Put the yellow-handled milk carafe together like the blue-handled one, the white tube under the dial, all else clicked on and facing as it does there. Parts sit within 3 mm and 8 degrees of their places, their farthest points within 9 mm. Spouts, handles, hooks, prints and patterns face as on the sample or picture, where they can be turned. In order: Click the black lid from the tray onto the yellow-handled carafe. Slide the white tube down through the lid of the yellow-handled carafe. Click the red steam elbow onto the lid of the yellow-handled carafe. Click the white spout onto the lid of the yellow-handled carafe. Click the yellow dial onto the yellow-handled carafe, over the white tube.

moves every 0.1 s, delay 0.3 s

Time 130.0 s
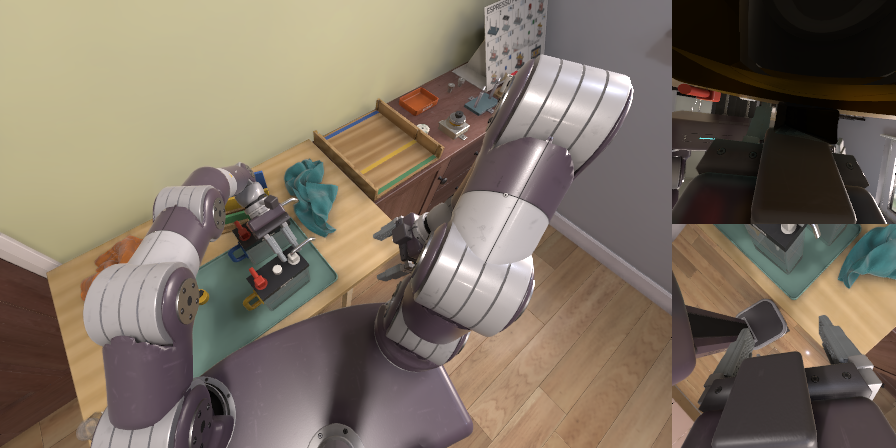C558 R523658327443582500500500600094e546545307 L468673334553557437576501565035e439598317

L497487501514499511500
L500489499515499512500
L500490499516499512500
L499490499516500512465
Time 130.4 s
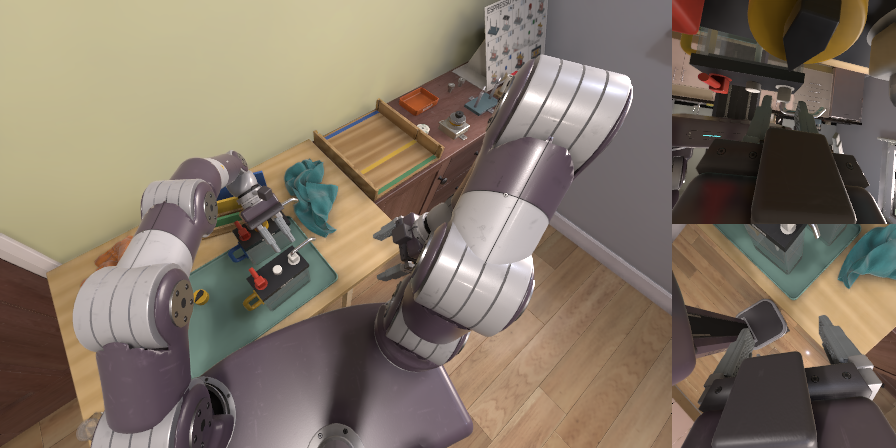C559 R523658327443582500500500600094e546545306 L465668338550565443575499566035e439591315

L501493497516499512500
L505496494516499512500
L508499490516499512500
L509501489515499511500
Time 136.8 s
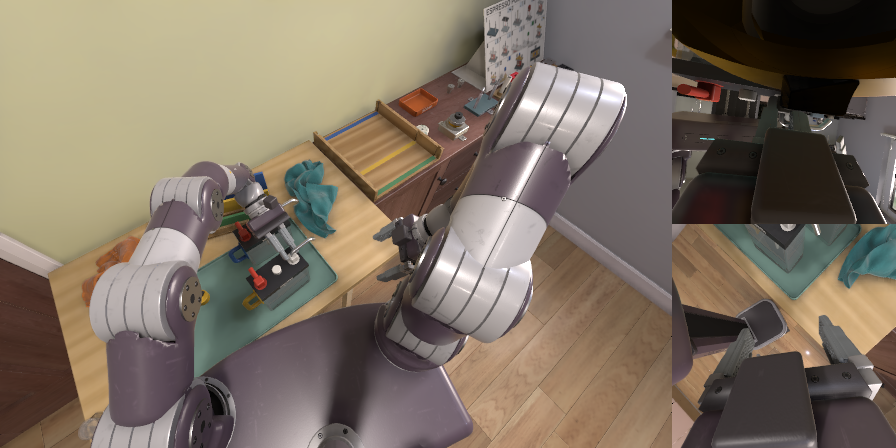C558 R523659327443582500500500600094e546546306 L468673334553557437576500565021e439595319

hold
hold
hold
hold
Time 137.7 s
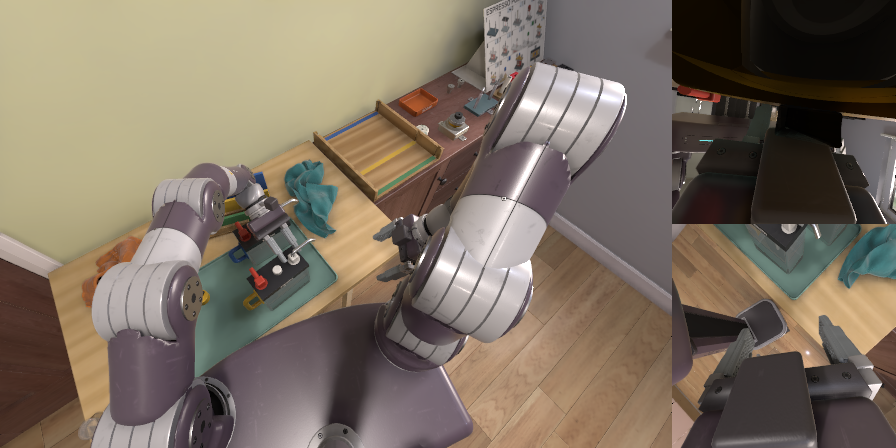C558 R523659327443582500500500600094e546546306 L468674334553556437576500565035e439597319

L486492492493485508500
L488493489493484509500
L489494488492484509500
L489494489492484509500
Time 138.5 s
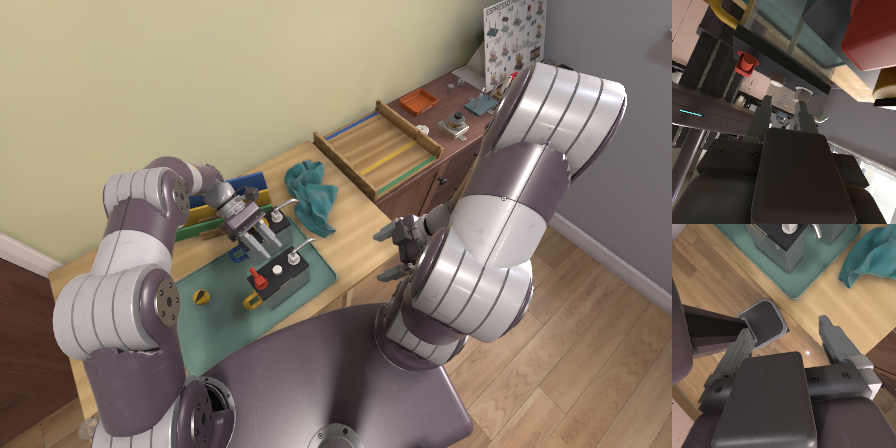C558 R523659327443582500500500600094e546546306 L457667333563558448546526585035e430586315

L489495489491484507500
L489495489491484507500
L488495489491484507500
L488495489491485507500
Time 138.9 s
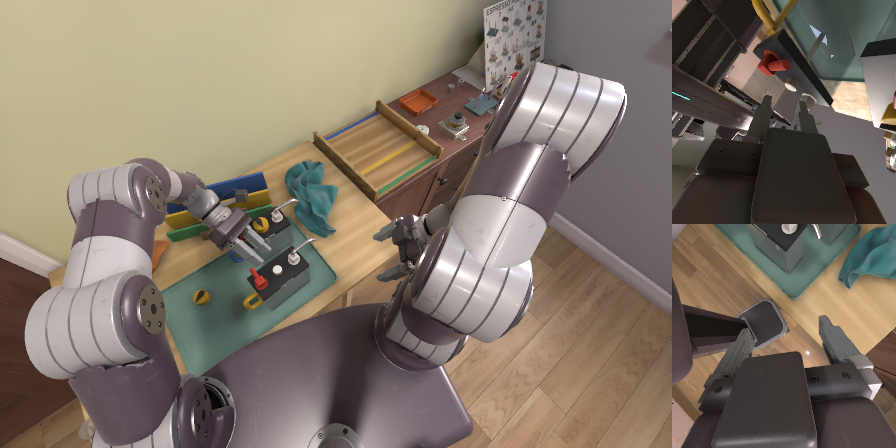C558 R523659327443582500500500600094e546546307 L452665328567560456521541589035e425580310

L489496488490485506500
R498499499500501500500 L489496489490484506500
R490494498499502498500 L488496489490484506500
R479488497499504497500 L488496489490484506500
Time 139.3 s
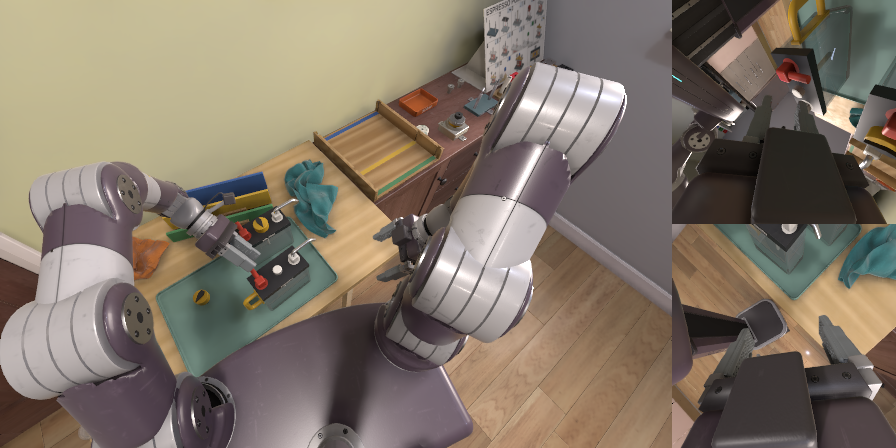C558 R523659327443582500500500600094e546546307 L448663324570561464496553584035e421575305

R467482496498506496500 L488496488490484505500
R459479496497508495500 L488496488490484505500
R454479496497509494500 L488496489490484505500
R452481495497510494500 L489496489490484505500
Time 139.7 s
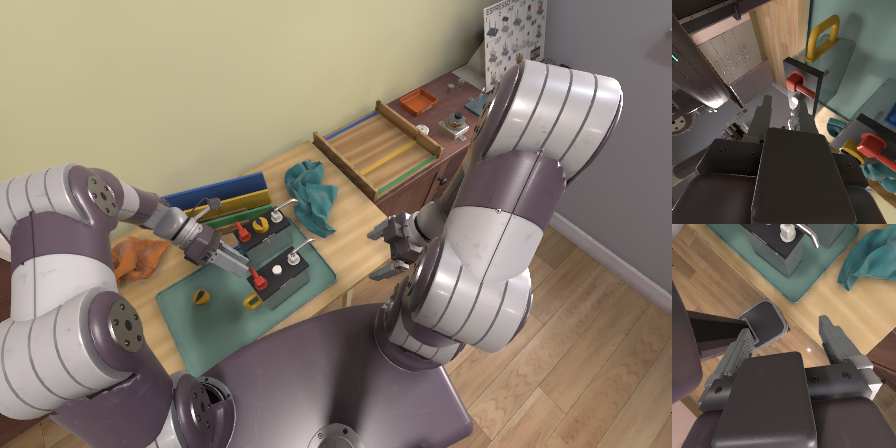C558 R517656326446584501504501600094e541544303 L443662320573563472472564572035e417570300

R452485495497510495500 L489496489490484504500
R451489496497511495500 L489497490490484504500
R451494496497511494500 L489497490490484504500
R450497496497511494500 L489497489489484504500
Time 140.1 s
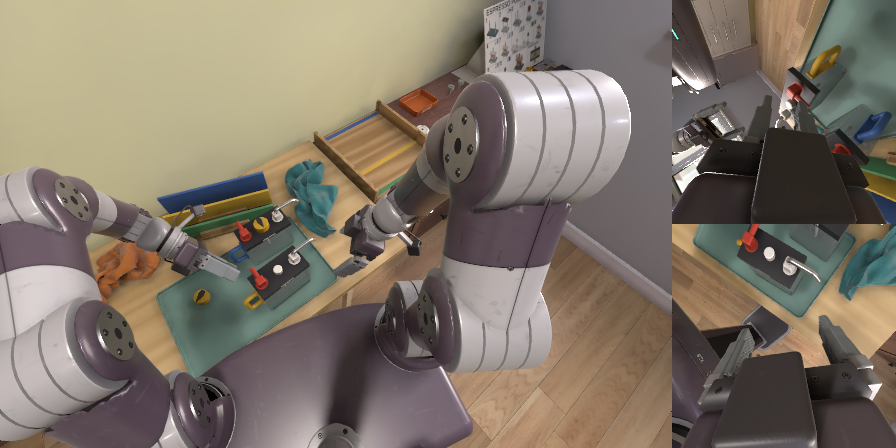C558 R498648326454589504517504598094e530537291 L438661316574564481453570553035e415566295

R450501496497510494500e473502511 L489498489489484503500
R449505496497510494500e468507513 L489498490490484502500
R449509496497510495500 L489497489489484502500
R450513495497510495465 L489497489489484503500
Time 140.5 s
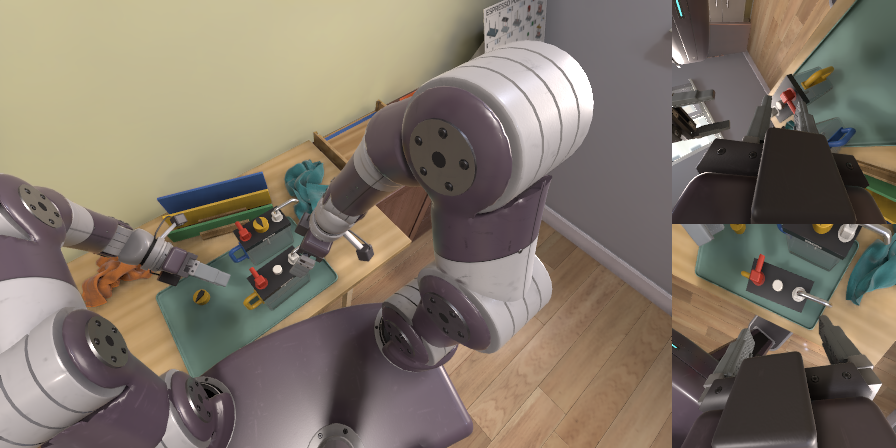C558 R477647324464593506533506594094e523534291 L433660312574566488439574529035e411563290

R451517495497510495500 L489498489489483503500
R452520496498510495500 L489498489490483502540
R455522496498510495500 L489498489490484501540
R456525495497510495500 L490497488489484501540
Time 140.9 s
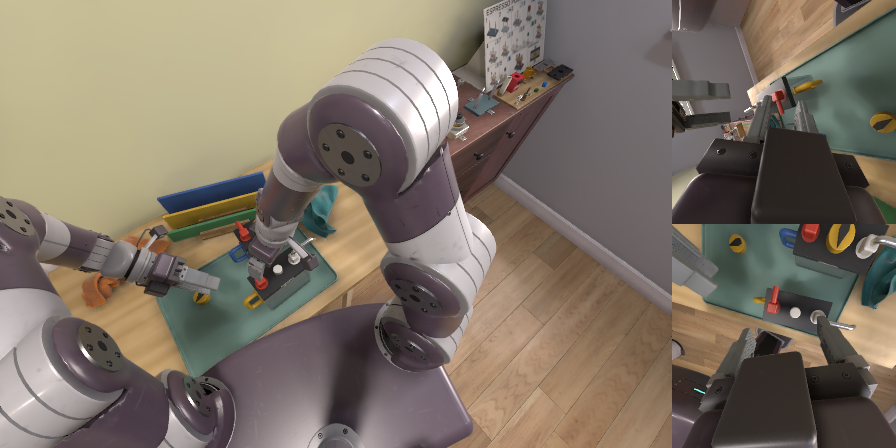C558 R456652323474596507547507588074e506537297 L429659308574567496433574501035e409561285

R458528495497509495500 L490498489489484501524
R459531496498508495500 L490498490489484501500
R460533497498508495500 L490498490490483501500
R459536496498509496500 L494496490490483500500
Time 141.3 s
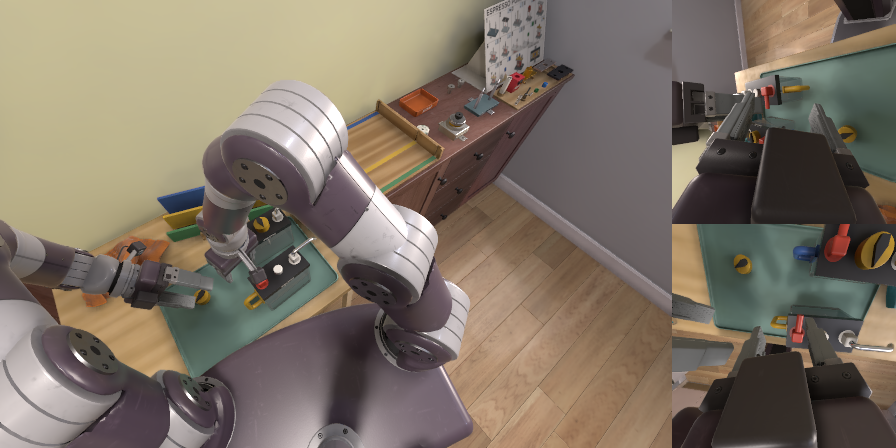C558 R438662321483598506560506580059e487547300 L424658303573569503434571474092e407558280

R459540496499510495500 L498495490490484498500
R459544496501511493500 L501493491491486496500
R503498500500499500500 L503498499500500500500
R513492496500495499500 L502498504502500500508
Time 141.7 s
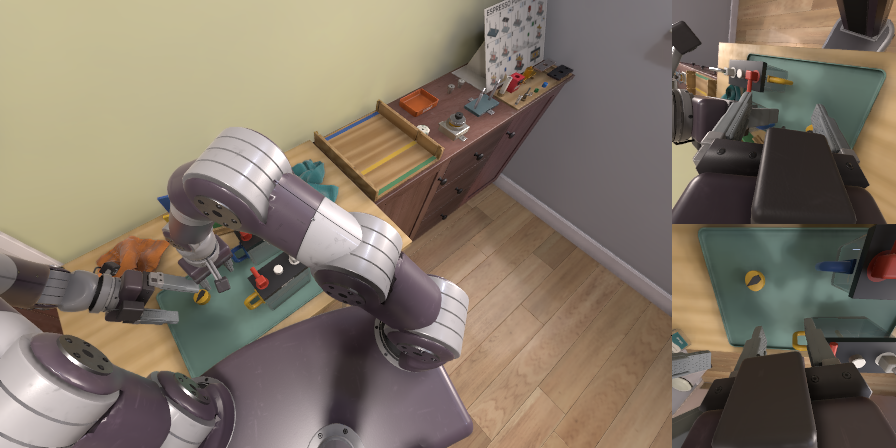C558 R422673320487599500567508574056e473561303 L416659299567573511442561445086e405557274

R514494494
hold
hold
R501501500503500498500 L491497493
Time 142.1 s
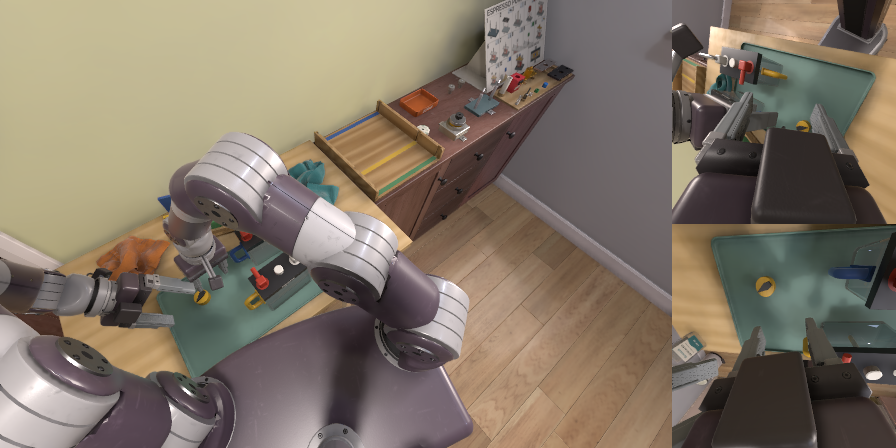C558 R419675320484599495569515571059e471565305 L414660299564576512443557441084e404556272

L483494485500499500511
L478492479498495499500
L477493478495491498500
L484496483492487498500
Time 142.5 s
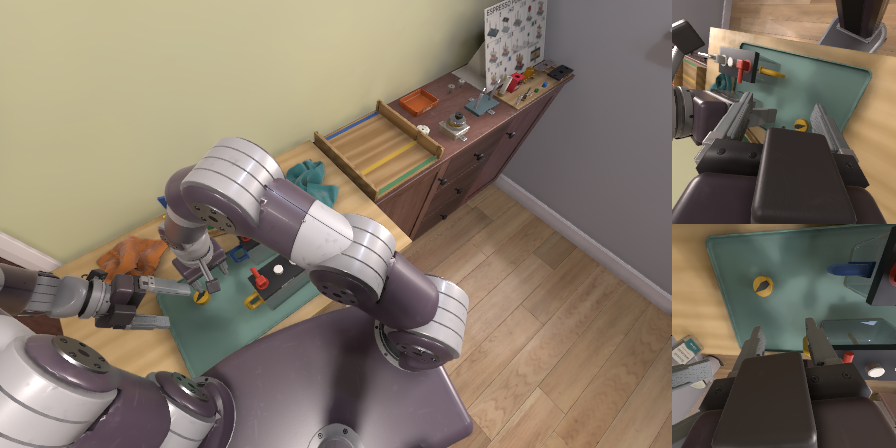C558 R419675320487599497570511571059e470565304 L411660297565575512443558441084e403556272

L492498489491485498500
L497499493491484497500
L498499494491483497500
L497500493491483497500
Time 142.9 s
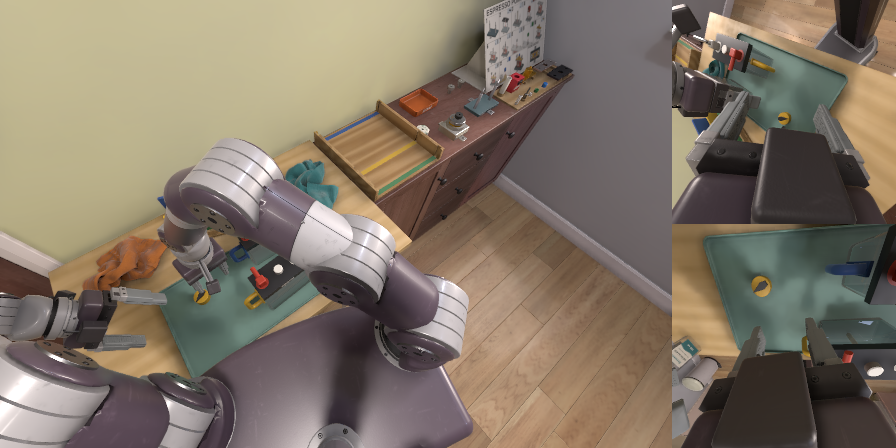C558 R419675320487599498570510571059e470566304 L403658290564575516455554429094e399556266

L496500492491483497500
L496500493491483496500
L497499493492484497500
L497499493491484497500
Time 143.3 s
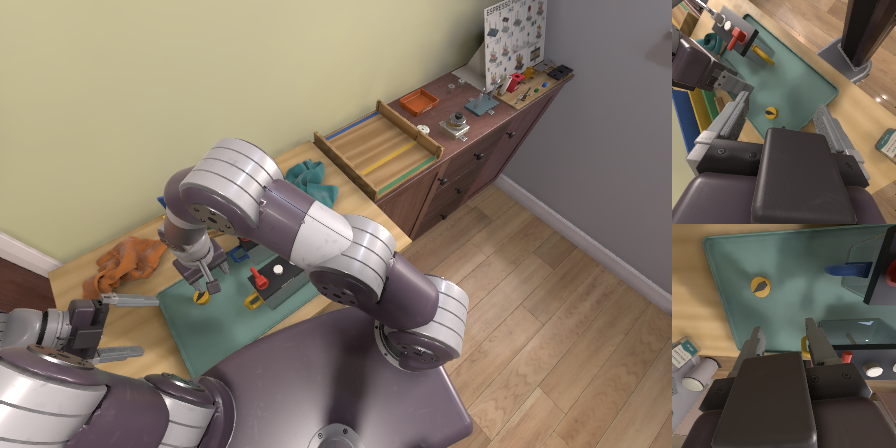C558 R419675320487599498570510571059e470566304 L401658287563574522477545414094e397556263

R501500499 L497499493491483497500
R496506499501501499500 L497500493491483497500
R489514498501502497500 L496500493491484497500
R481523497501504495500 L496500493491484497500
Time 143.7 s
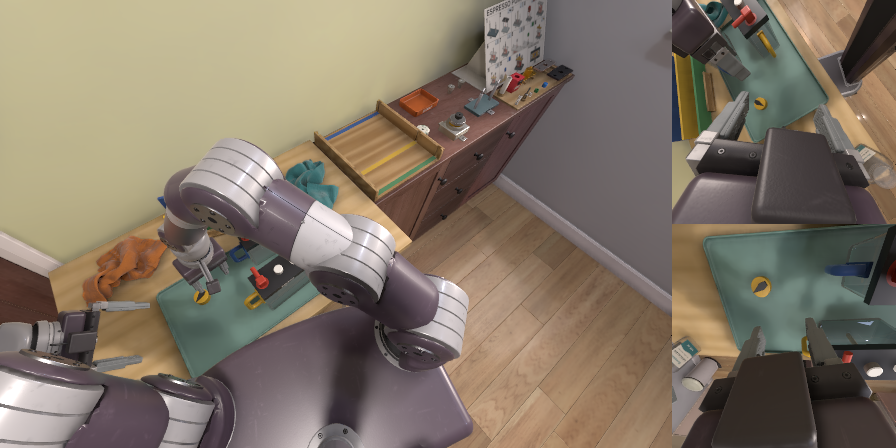C558 R419675320487599498570510571059e470566304 L399658284561574527501534406094e397555260

R476529497501505494500 L496500493491483496500
R474531498502505494500 L496500492491483496500
R475530498502505495500 L496499492491484497500
R480525498502505496500 L497499493492484497500
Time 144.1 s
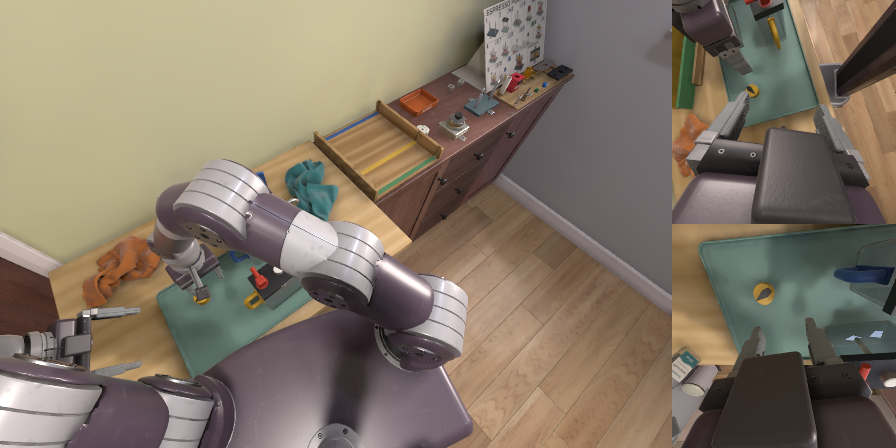C558 R413683319493600500573505568059e465573304 L397659282557576532525521405094e396555257

R485518498502504498500 L497499493492484497500
R492510498501502499500 L498500494493487498500
R497503499 L499500495494490498500
L500499497
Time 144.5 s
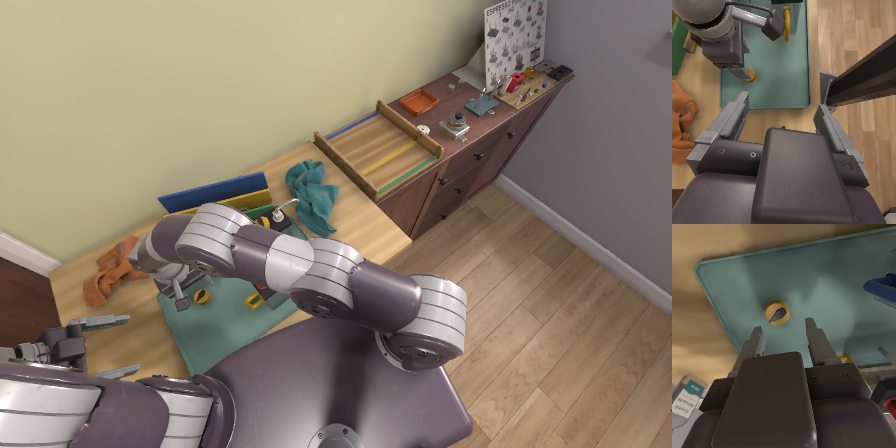C558 R404694319501600502578498563059e457592302 L395659279553577536548507413094e397554253

R501499500 L501499499499498500500
hold
hold
hold
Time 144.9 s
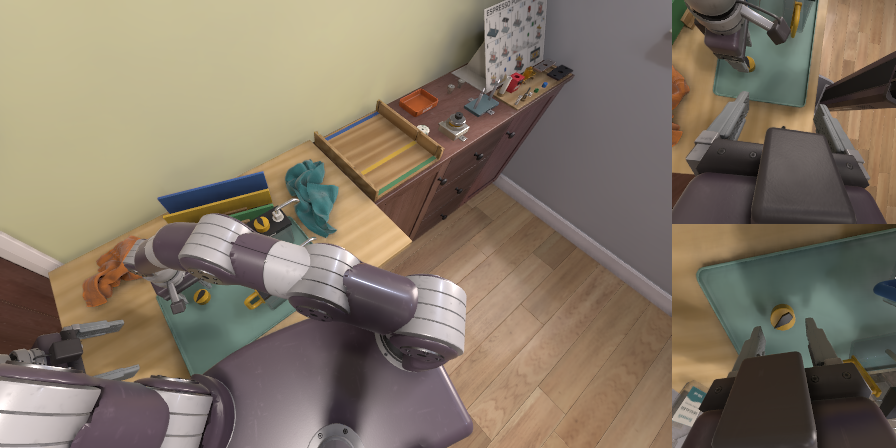C558 R402696319502600502579497562059e455598301 L394659277551578536559500419094e397553252

hold
hold
R503499500 L503499500
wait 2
R502499499 L502499499
hold
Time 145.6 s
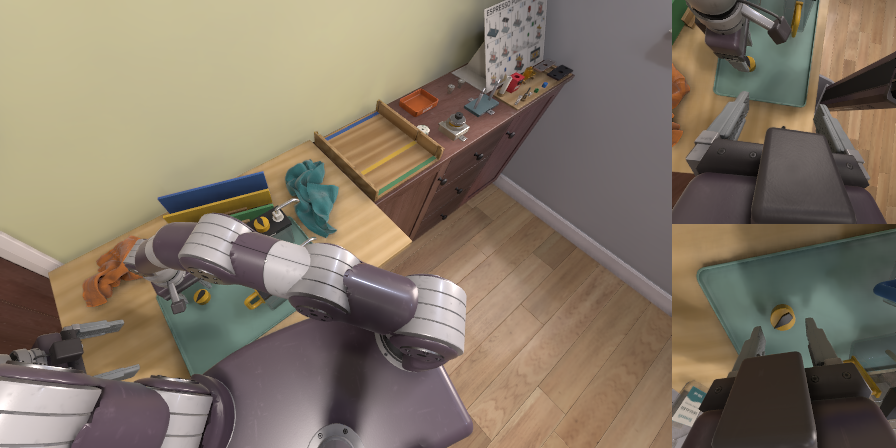C558 R402696319502600503579497562059e455598302 L394659277550578537559500419094e397553252

R502500499
R501508499499500501500
R500518498498500502500
R501523498
R501522499
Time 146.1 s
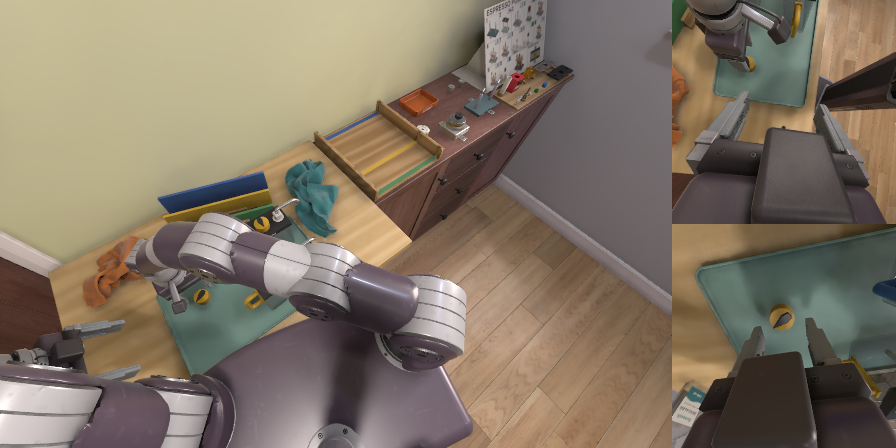C558 R402697319502600502579497562059e455598302 L394659277550578537559500419094e398553252

R501515500500500501500
R501507500
R501502500
hold
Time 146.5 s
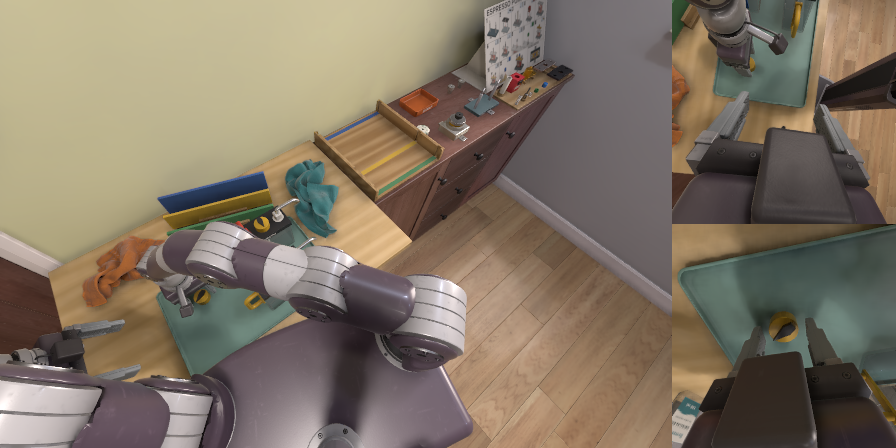C558 R402706318500600501579499562059e455605302 L394659277550578537559500419094e398553252

hold
R501498499500500500460
R501498499500500500460
R501499499500500500460
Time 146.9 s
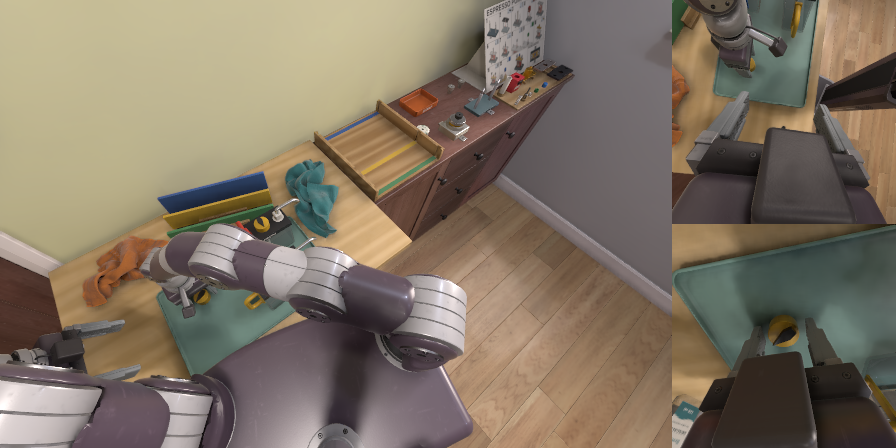C558 R402707319500600501579500562059e455607302 L394659277550578537559500419094e398553252

R502499499500500500490
R502499500500500501490
R501499500500500501490
hold
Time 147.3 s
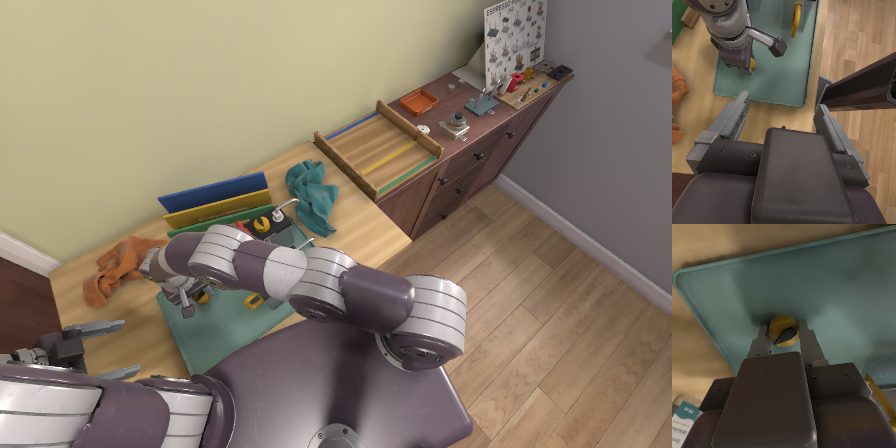C558 R402707318500600501579500562040e455607302 L394659277550578537559500419094e398553252

hold
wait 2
R504487499500499500500
R508474500500497500500
R515462501500493499500
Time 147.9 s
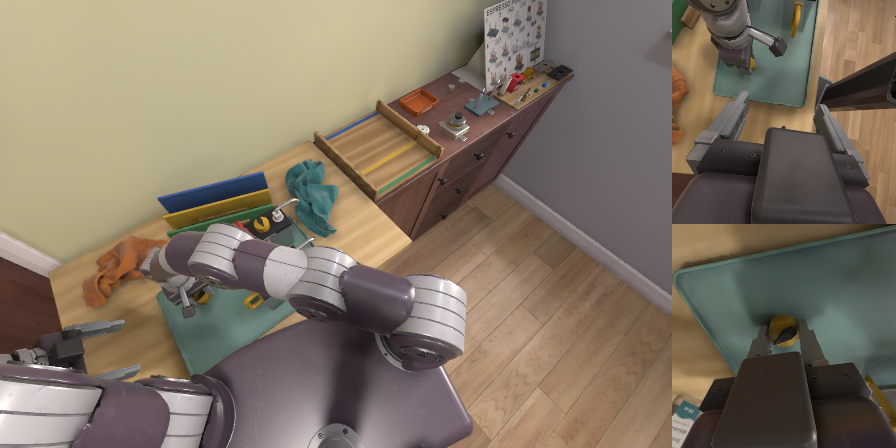C558 R402707319499600500579500562040e455606302 L394659277550578537559500419094e397553252

R522456502500489499500
R527452503500486499500
R530453504500485498500
R532455504500484498500
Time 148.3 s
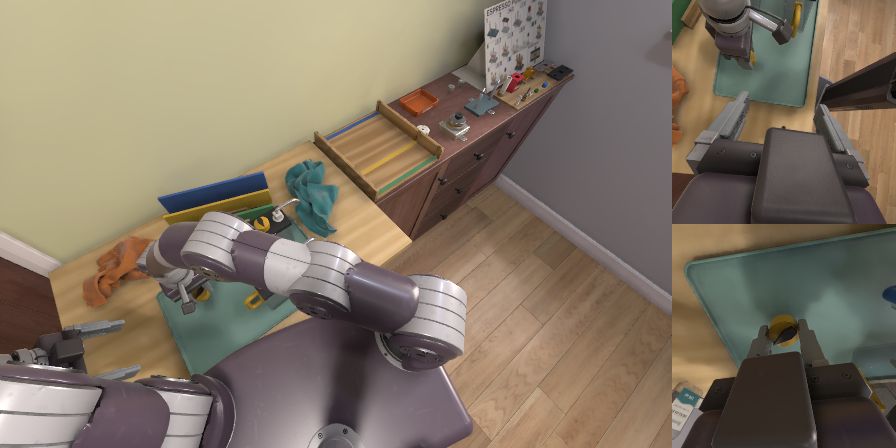C558 R405699319499600501576500565040e456596303 L394659277550578537559500419094e398553252

R534458504500483499500
R536463504500481499500
R537468505500481499500
R538475505500481499500
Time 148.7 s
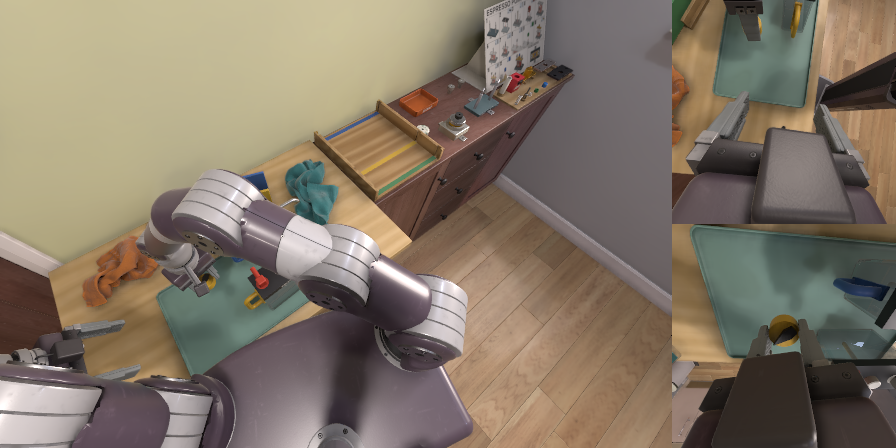C558 R416679321499600501560500580040e464574303 L394659277550578537559500419094e397553252

R538481505500481499500
R537488505500481499500
R537493505500481499500
R537499504500481499500
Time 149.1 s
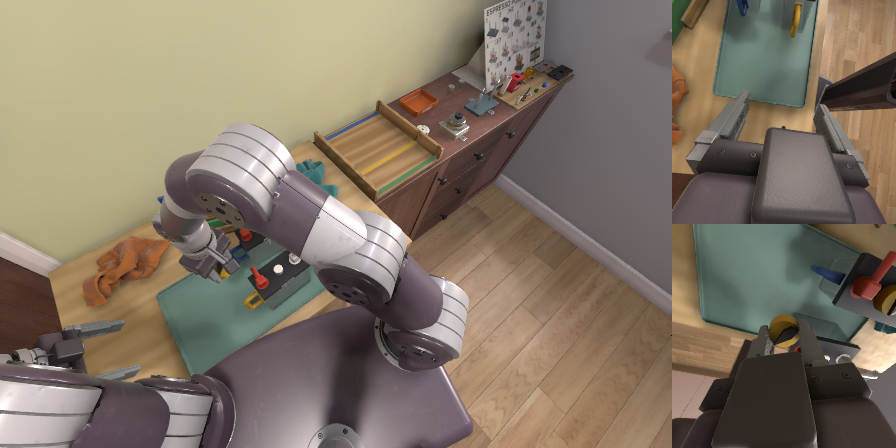C558 R430666323499600501537499593040e475558303 L394659277550578537559500419094e397553252

R537503505500481500500
R537508505500481500500
R534511504500483500500
R527515503500487499500
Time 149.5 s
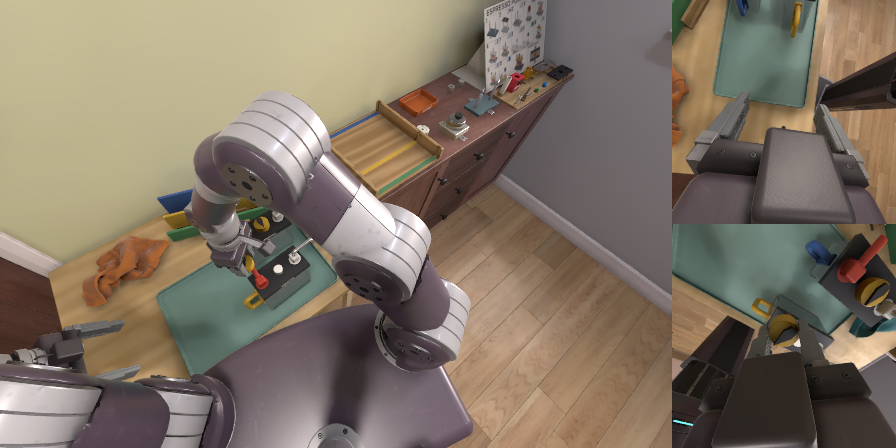C558 R445663325499600501510499599040e484551304 L394659277550578537559500419094e397553252

R518516502500491499500
R509511501500495500500
R504504500
R502500499
